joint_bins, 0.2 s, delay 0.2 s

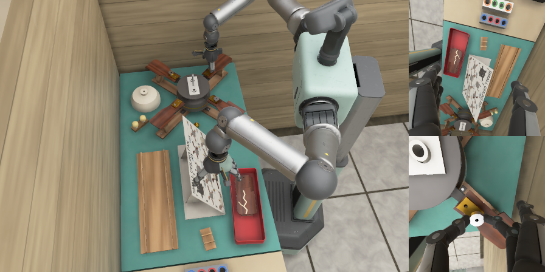R joints 100 61 -125 99 -66 -3 -159, 489 -426 152, 1 -8 -100, 27 -96 8, 21, tips 0 -20 144, 23 79 145, 0 18 146, -23 77 145. L joints 163 59 -147 121 -85 32 -24, 407 381 442, 0 0 -100, 94 35 0, 126, tips 0 76 145, 23 -74 147, 0 -74 147, -23 -74 147. Torso joints 855. Base. Camera 393 962 1565, 5 -55 -83, -100 -9 0

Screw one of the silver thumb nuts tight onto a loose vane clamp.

128 128 128 128 128 128 128 12 128 128 128 128 128 128 128 128 128 128 128 128 128 128 128 128 128 128 128 255 128 128 128 128 128 128 128 128 128 128 128 128 128 128 128 128
